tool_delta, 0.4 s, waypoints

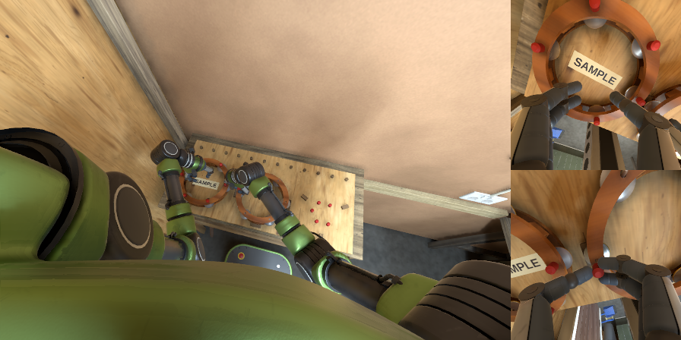R -76 865 330, 1 100 0, 91 -1 -41, 6, tips 0 -12 129, 12 11 131, -12 10 131. L -243 824 373, 0 100 0, 99 0 17, 40, tips 0 29 145, 12 -28 146, -12 -28 146. Base. Camera 941, 0 90 44, 100 0 0

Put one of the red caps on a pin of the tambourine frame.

R500500501501500500497t500501499i500499499m500499499 L500500500500500500499t500500500i500500500m500500500 B500500500
